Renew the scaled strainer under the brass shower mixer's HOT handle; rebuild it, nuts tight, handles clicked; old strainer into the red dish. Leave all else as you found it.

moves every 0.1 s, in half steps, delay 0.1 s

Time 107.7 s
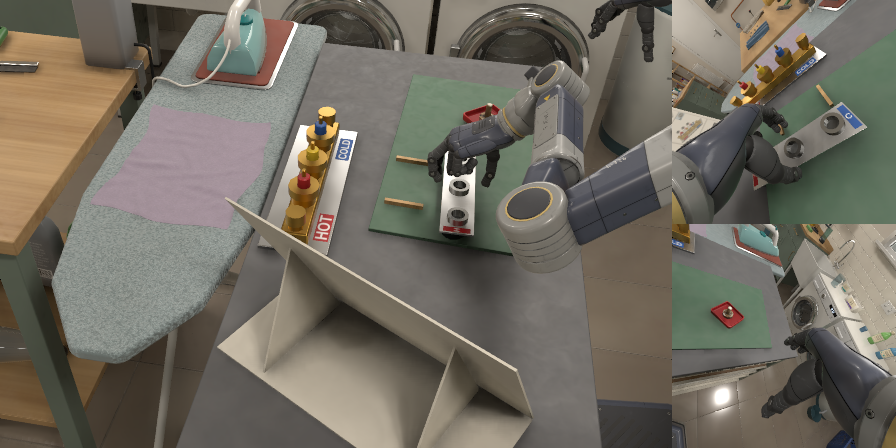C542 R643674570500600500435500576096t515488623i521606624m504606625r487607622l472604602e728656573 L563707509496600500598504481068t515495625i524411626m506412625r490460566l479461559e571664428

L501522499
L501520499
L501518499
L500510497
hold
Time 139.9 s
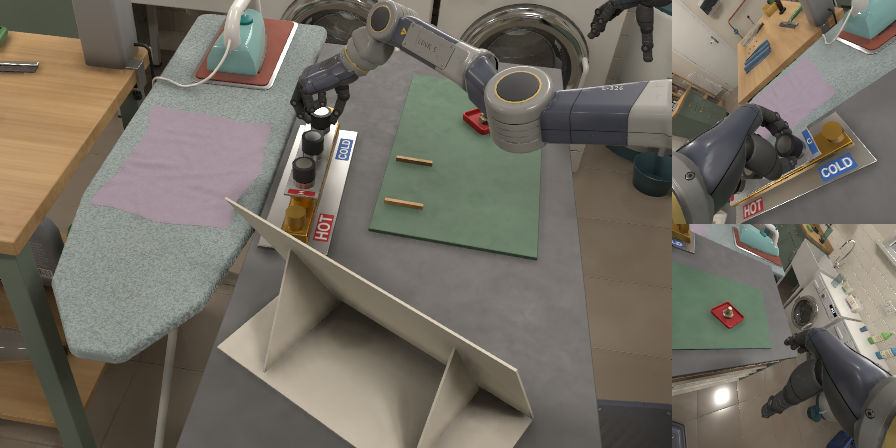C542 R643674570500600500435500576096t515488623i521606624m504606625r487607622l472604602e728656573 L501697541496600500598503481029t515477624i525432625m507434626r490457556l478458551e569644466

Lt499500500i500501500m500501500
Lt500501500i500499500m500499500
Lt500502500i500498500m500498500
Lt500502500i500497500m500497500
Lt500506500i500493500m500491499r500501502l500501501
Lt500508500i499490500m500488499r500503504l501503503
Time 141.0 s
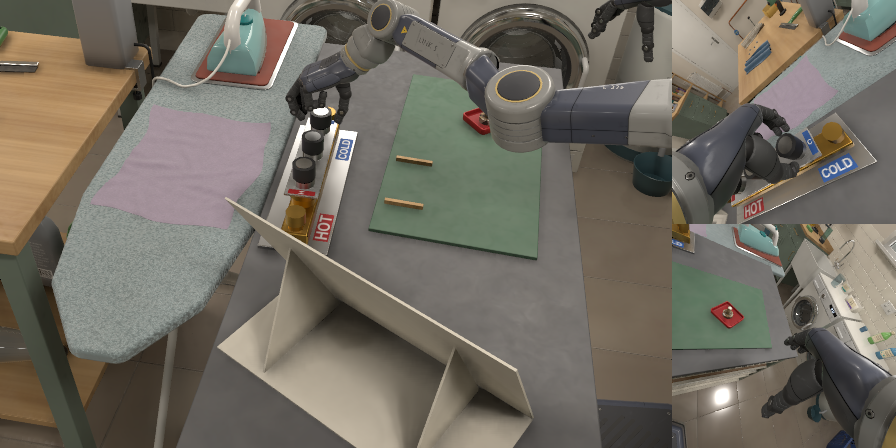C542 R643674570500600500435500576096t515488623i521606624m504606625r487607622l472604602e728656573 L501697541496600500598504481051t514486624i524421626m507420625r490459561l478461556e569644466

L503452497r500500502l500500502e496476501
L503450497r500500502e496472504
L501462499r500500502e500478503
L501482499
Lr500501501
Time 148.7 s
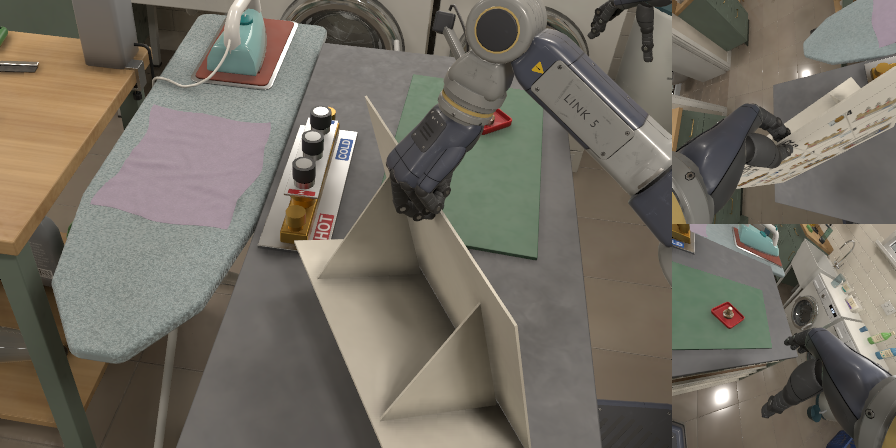C542 R643674570500600500435500576096t515488623i521606624m504606625r487607622l472604602e728656573 L533646419530595508592469525000t516458624i524446625m508446624r490457556l478458551e594622374

L534500512501544499500e511516492
L534506512500544500500e513520490
L531516512500542500500e513524490
L522526509500530500500
L514532503501514499500
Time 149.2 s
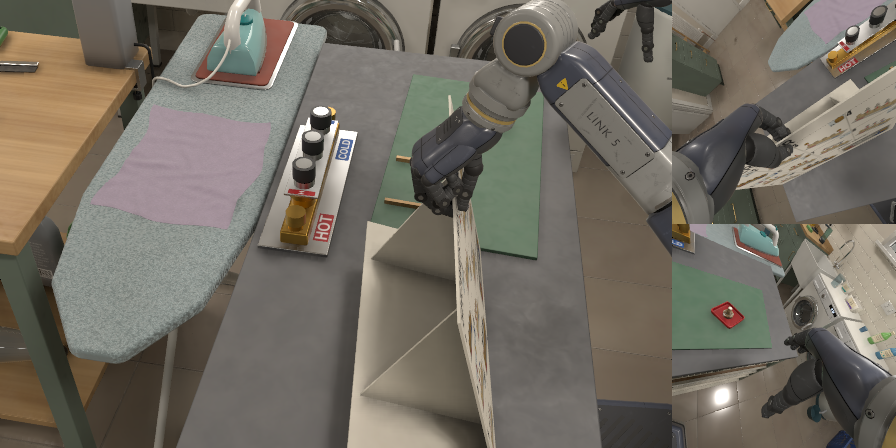C542 R643674570500600500435500576096t515488623i521606624m504606625r487607622l472604602e728656573 L541649422530595495594469487000t516458624i524446625m508446624r490457556l478458551e598627371

L506520500
L503506500500500500500
hold
hold
L500508500
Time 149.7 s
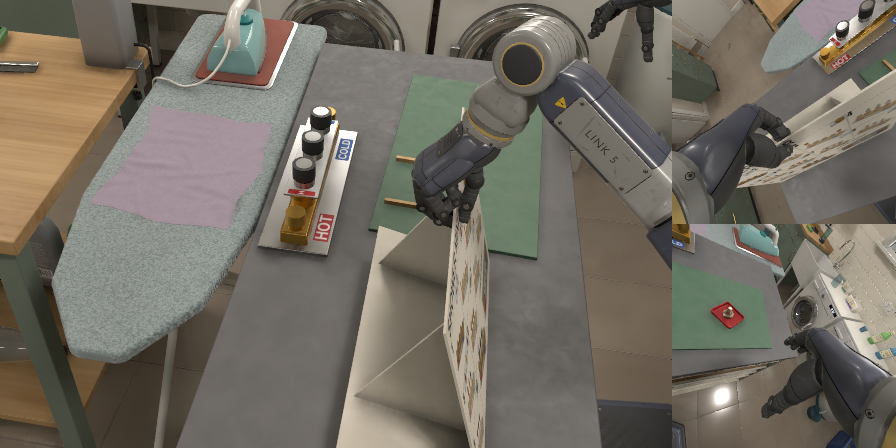C542 R643674570500600500435500576096t515488623i521606624m504606625r487607622l472604602e728656573 L541653423530595494594469483000t516458624i524446625m508446624r490457556l478458551e599631371

L493522501500498500500
L482522504
L472514505i497512495m497513493
L469512505
L470512504
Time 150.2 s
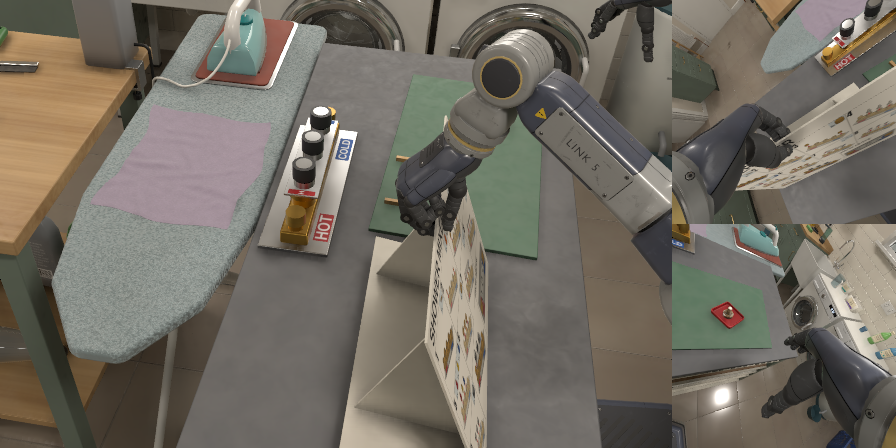C542 R643674570500600500435500576096t515488623i521606624m504606625r487607622l472604602e728656573 L536658424531595495594469484000t515458623i524446625m504446624r490457556l478458551e597633372

L473512504
L476512507
L477512505
L482512504
L490506501
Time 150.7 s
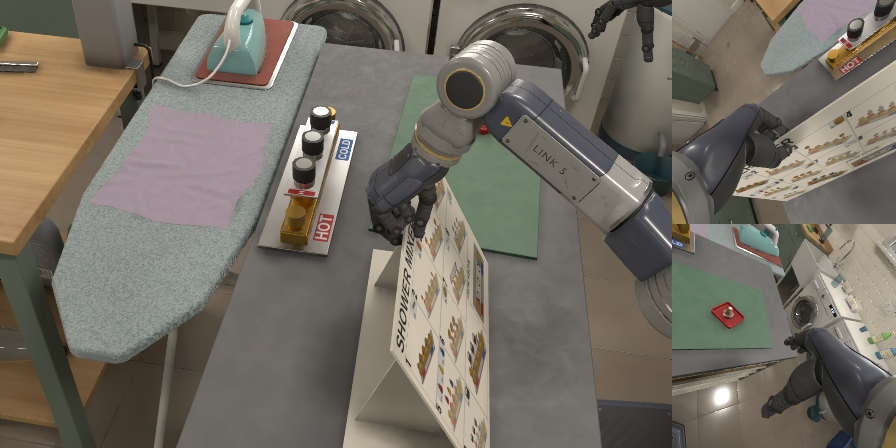C542 R643674570500600500435500576096t515488623i521606624m504606625r487607622l472604602e728656573 L528662425531595495594469484000t514457623i524445625m501446625r490457556l478458551e592634376

hold
hold
Lt504474487i497513494m504514492
Lt503480491i498510496m504511494
Lt501493498i499503499m501504499
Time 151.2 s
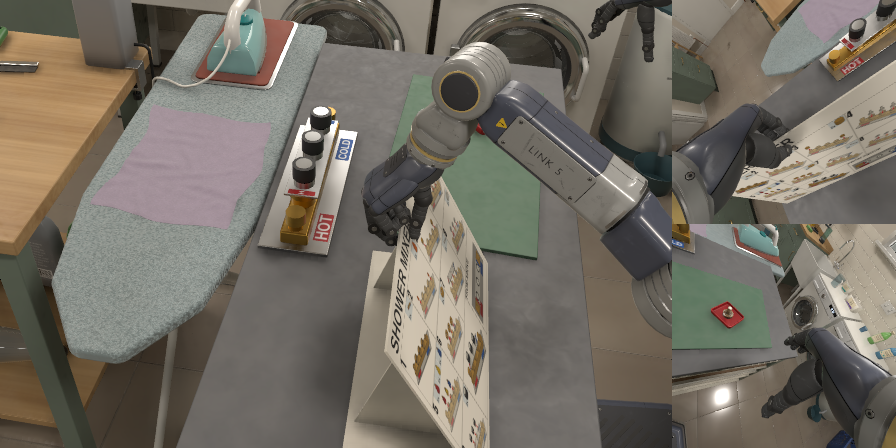C542 R643674570500600500435500576096t515488623i521606624m504606625r487607622l472604602e728656573 L527662425531595495594469484000t514458623i523446625m503446625r490457556l478458551e591635376

L501502501t500501500i500499500m497500500
Lt499502500i500498500m497498500
Lt500502500i500496500m498496500
Lt500502499i500495500m498495500
Lt501513499i500488500m500487500r500502504l501502503
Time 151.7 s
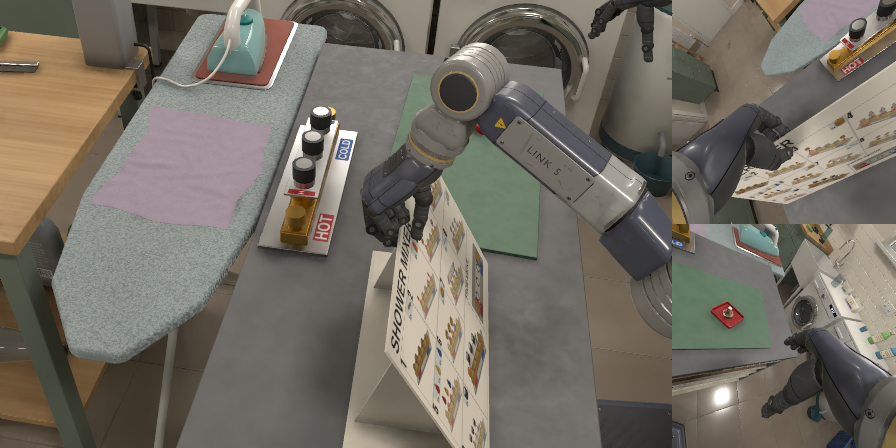C542 R643674570500600500435500576096t515488623i521606624m504606625r487607622l472604602e728656573 L527663425531595495594469484005t514463624i523443625m501443625r490457556l478458551e591635376

Lt501522499i500484500m501484500r500501504l501503504
Lt501517500m503488500r500502507l500501503
Lt500507501l500501502
Lm504498500r500501505l500500502
Lr500500502
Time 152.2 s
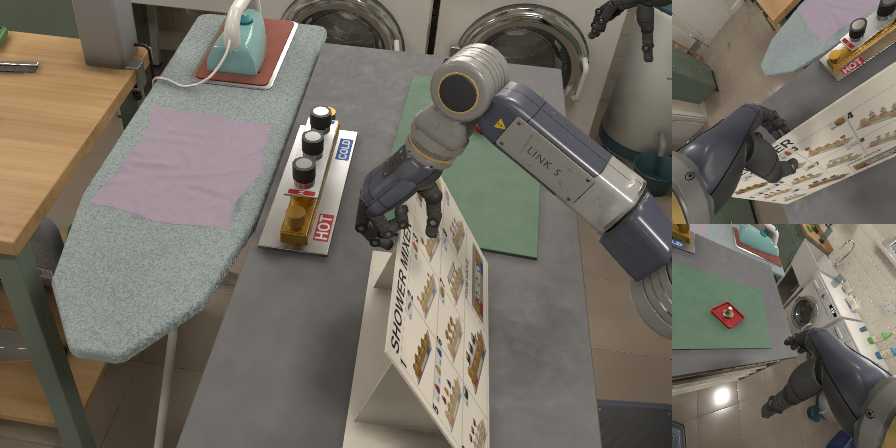C542 R643674570500600500435500576096t515488623i521606624m504606625r487607622l472604602e728656573 L527663425531595495594469484041t515482624i523426625m503426625r490460563l478460555e591635376

L503494500r500500502l500500502
L497480500m501500500
L493464501l500500502
L489454503
L489450503
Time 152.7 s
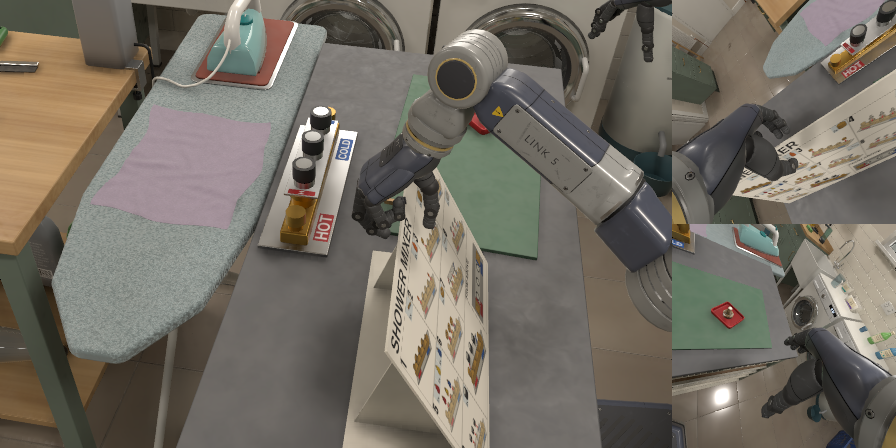C542 R643674570500600500435500576096t515488623i521606624m504606625r487607622l472604602e728656573 L526658425531595495594469484040t515481624i523426625m506426625r490460566l478460558e590633377

L489450503l501500501
L490454501e484468512
Re499502499 L496470501e493476507
L500490500
Ll500501500
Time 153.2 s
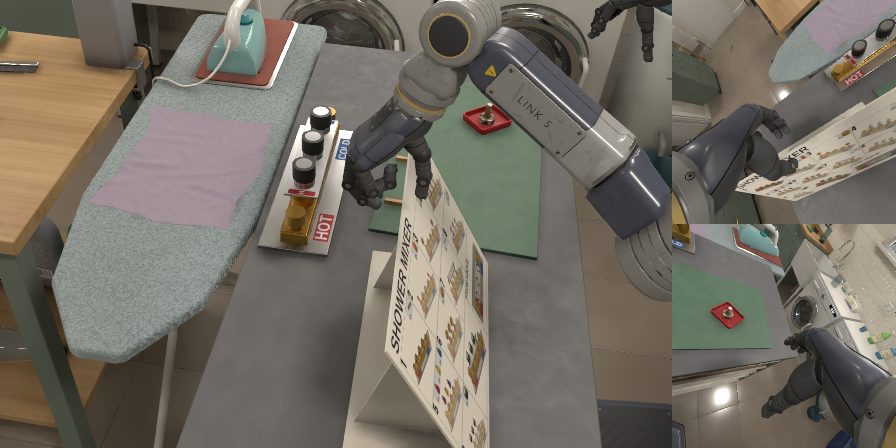C542 R643674570500600500435500576096t515488623i521606624m504606625r487607622l472604602e728656573 L523648426531595495594469484040t515481624i523426625m506426625r490460566l479460559e586625380

hold
hold
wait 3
L503500500
hold
hold
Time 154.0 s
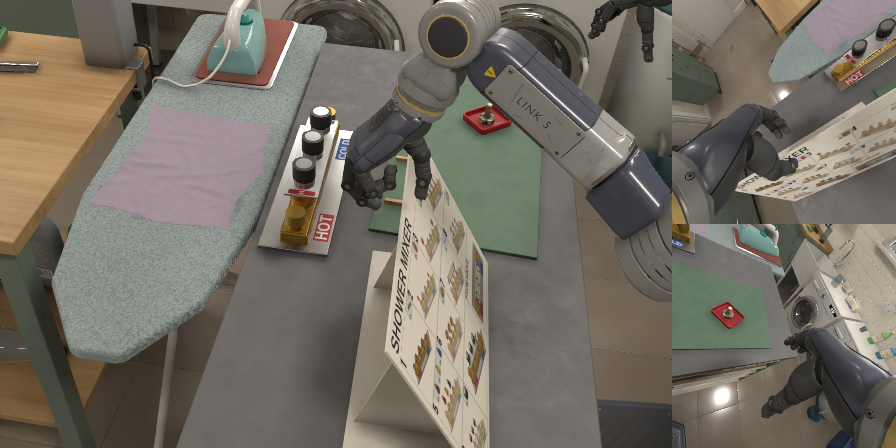C542 R643674570500600500435500576096t515488623i521606624m504606625r487607622l472604602e728656573 L522648426531595495594469484040t515481624i523426625m506426625r490460566l479461559e586625380

hold
L523482495501500504500t500509500i500491500m500491500
L545466489501500510500t500513500i500487500m500487500
L564452485503500514500
L572444486503500514500
L564452488503500511500e539490474
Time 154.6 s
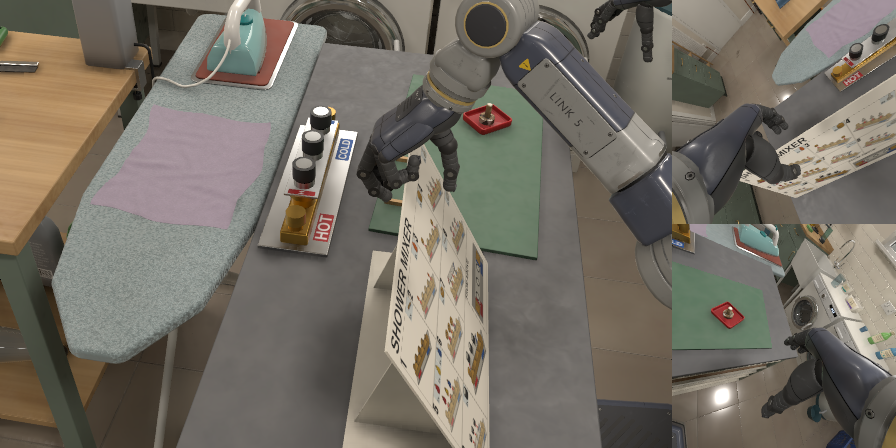C542 R643674570500600500435500576096t515488623i521606624m504606625r487607622l472604602e728656573 L530642424524597496596475484063t515492625i523414625m506414625r490460566l479461559e592625376

L548464492501500510500e531490481
L527480496
hold
hold
hold
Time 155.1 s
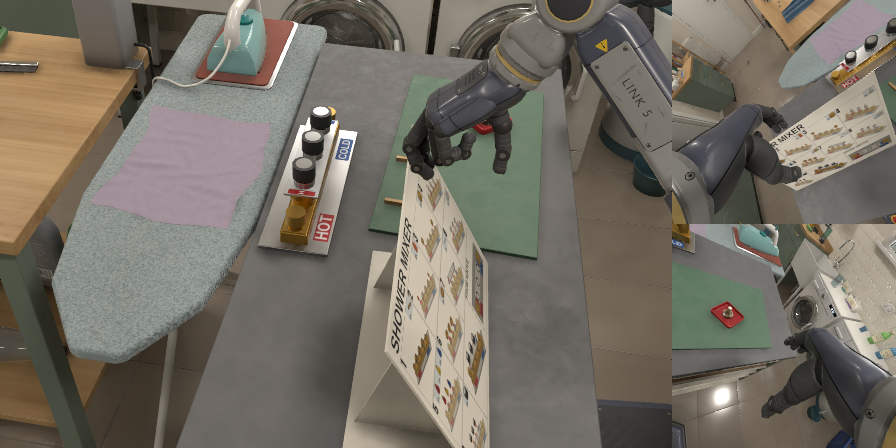C542 R643674570500600500435500576096t515488623i521606624m504606625r487607622l472604602e728656573 L540634423517599496597483484066t515494624i523413625m506413625r490460566l479461559e598623371

hold
hold
hold
hold
hold
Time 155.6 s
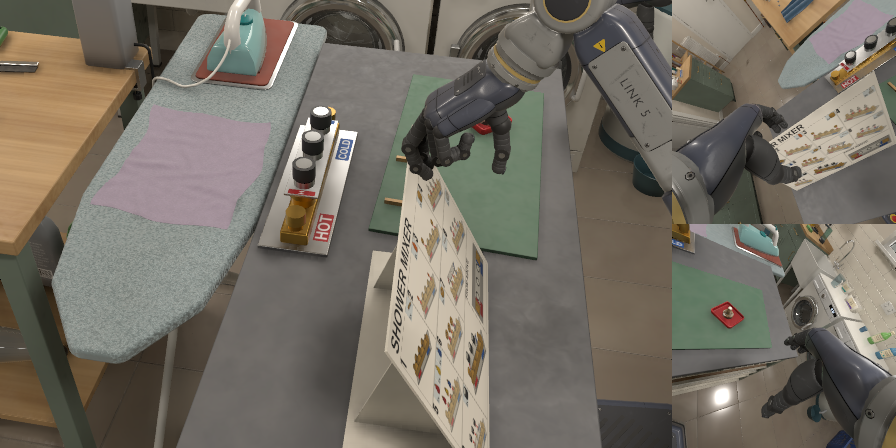C542 R643674570500600500435500576096t515488623i521606624m504606625r487607622l472604602e728656573 L540634423517598496597482483066t515494624i523413625m506413625r490460566l479461559e598623371

hold
hold
hold
hold
hold
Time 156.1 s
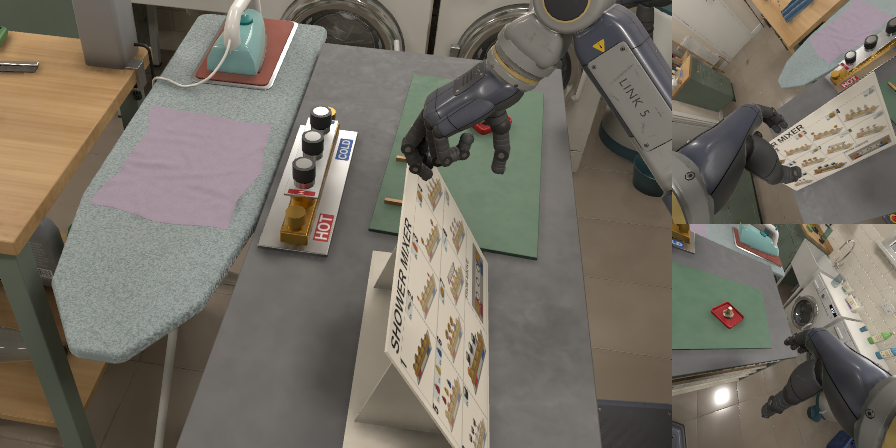C542 R643674570500600500435500576096t515488623i521606624m504606625r487607622l472604602e728656573 L540634423517598497597482483066t515494624i523413625m506413625r490460566l479461559e598623371

hold
hold
hold
hold
hold
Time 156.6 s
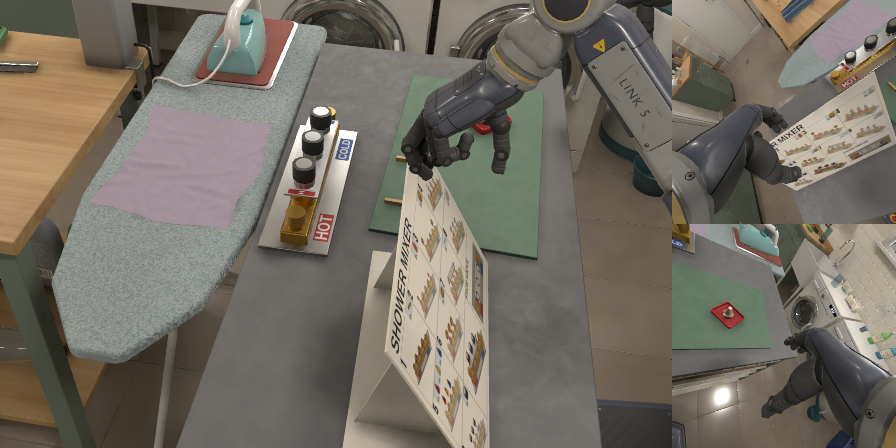C542 R643674570500600500435500576096t515488623i521606624m504606625r487607622l472604602e728656573 L540634423517598497597482483066t515494624i523413625m506413625r490460566l479461559e598623371

done
